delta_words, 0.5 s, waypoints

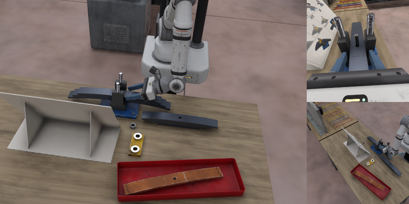R -51 972 1128, -91 40 10, 11 1 99, 57. Base. Camera 1059, 4 67 74, 100 -6 0

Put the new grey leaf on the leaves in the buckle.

R right 1 up 15 tipaway 0 open 1 B500500500
